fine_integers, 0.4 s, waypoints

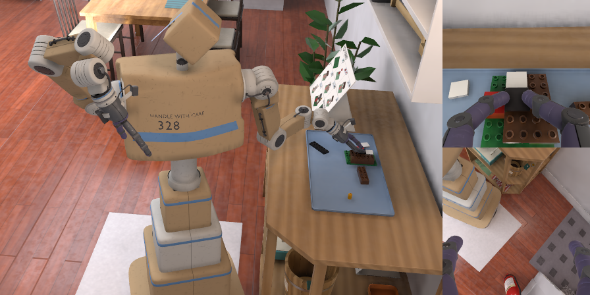R 370 -194 1286, 2 40 -92, 92 36 18, 126, tips 0 -74 146, 0 74 147. L -59 777 840, 24 77 -59, 96 -29 1, 15, tips 0 15 145, 0 -16 146. Base. Camera 1528 -254 2058, -80 21 -57, 24 97 2
36996,-19358,128641,-15857,-24171,-5233,12610,0,-7439,14612,0,7364,14674,-5891,77680,84028,-19269,-14375,-9856,1457,0,1519,14547,0,-1599,14626,0,0,0

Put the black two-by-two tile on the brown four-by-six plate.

36989,-19544,128617,-15854,-24173,-5254,12610,0,-7436,14613,0,7360,14675,-5815,77544,83068,-19267,-14380,-9854,0,0,549,14196,0,-125,14062,1,3,0
